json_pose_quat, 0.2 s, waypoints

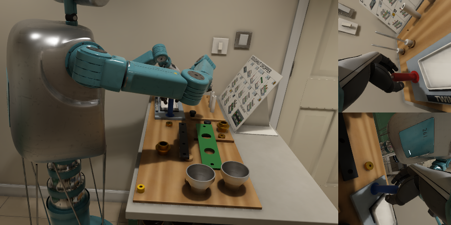R 472 -11 98, 9 47 -88, -98 18 -1, 38, tips 15 20 124, 21 73 125, 4 74 125. L 590 211 99, 1 46 -89, -100 0 -1, 37, tips 15 -21 124, 21 -73 126, 4 -73 125. Base. Camera -124 -943 532, 49 77 -41, 86 -51 7
{"right": {"position": [0.472, -0.011, 0.098], "rotation": [0.191, -0.623, 0.742, 0.157], "gripper": 0.038, "thumb": [0.015, 0.020, 0.124], "index": [0.021, 0.073, 0.125], "middle": [0.004, 0.074, 0.125]}, "left": {"position": [0.590, 0.211, 0.099], "rotation": [0.169, -0.689, 0.686, 0.163], "gripper": 0.037, "thumb": [0.015, -0.021, 0.124], "index": [0.021, -0.073, 0.126], "middle": [0.004, -0.073, 0.125]}, "base": [0.000, 0.000, 0.000]}

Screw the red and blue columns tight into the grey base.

{"right": {"position": [0.471, -0.012, 0.096], "gripper": 0.032, "thumb": [0.015, 0.022, 0.124], "index": [0.021, 0.071, 0.125], "middle": [0.004, 0.072, 0.125]}, "left": {"position": [0.591, 0.211, 0.096], "rotation": [0.161, -0.718, 0.655, 0.170], "gripper": 0.034, "thumb": [0.015, -0.024, 0.124], "index": [0.021, -0.070, 0.126], "middle": [0.004, -0.072, 0.125]}}
